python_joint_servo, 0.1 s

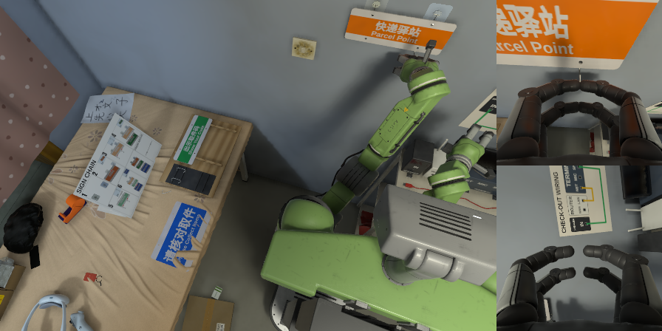R joints -20 -20 81 100 104 113 -24, 534 -203 577, 89 -34 -30, -28 11 -96, 11, tips 18 -14 130, 18 13 130, -18 13 131, -18 -13 131. L joints -25 38 71 43 17 -120 144, 679 26 662, 84 5 -53, 6 -100 0, 0, tips 18 7 131, 18 -6 131, -18 -6 130, -18 5 130. Torso joints 750. Base. Camera -127 213 1416, 37 21 -90, 35 -93 -7
right.servo_j([-0.346, -0.353, 1.407, 1.749, 1.821, 1.964, -0.423])
right.gripper.move(0.011)
right.move_thumb(0.018, -0.014, 0.130)
right.move_index(0.018, 0.013, 0.130)
right.move_middle(-0.018, 0.013, 0.131)
right.move_ring(-0.018, -0.013, 0.131)
left.servo_j([-0.443, 0.670, 1.241, 0.747, 0.295, -2.096, 2.515])
left.gripper.move(0.000)
left.move_thumb(0.018, 0.007, 0.131)
left.move_index(0.018, -0.006, 0.131)
left.move_middle(-0.018, -0.006, 0.130)
left.move_ring(-0.018, 0.005, 0.130)
torso.move(0.750)
base.move(0.000, 0.000, 0.000)

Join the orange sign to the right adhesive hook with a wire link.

right.servo_j([-0.346, -0.353, 1.406, 1.750, 1.822, 1.963, -0.422])
right.move_middle(-0.018, 0.013, 0.130)
right.move_ring(-0.018, -0.013, 0.130)
left.servo_j([-0.459, 0.554, 1.238, 0.878, 0.184, -1.969, 2.447])
left.move_thumb(0.018, 0.003, 0.128)
left.move_index(0.018, 0.001, 0.126)
left.move_middle(-0.018, 0.001, 0.127)
left.move_ring(-0.018, -0.002, 0.126)
